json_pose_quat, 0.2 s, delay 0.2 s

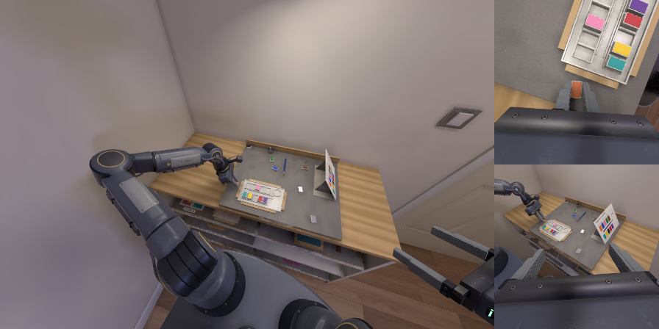R 290 -250 347, 59 64 -50, 73 -68 0, 110. L 444 290 40, 16 -34 -93, -92 -40 -1, 18. Base. Camera 42 34 715, 60 28 -75, 43 -90 0
{"right": {"position": [0.290, -0.250, 0.347], "rotation": [0.202, -0.794, -0.346, -0.458], "gripper": 0.110}, "left": {"position": [0.444, 0.290, 0.040], "rotation": [0.103, 0.821, -0.537, 0.163], "gripper": 0.018}, "base": [0.000, 0.000, 0.000]}

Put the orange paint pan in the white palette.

{"left": {"position": [0.445, 0.286, 0.062], "rotation": [0.093, 0.856, -0.479, 0.170], "gripper": 0.013}}
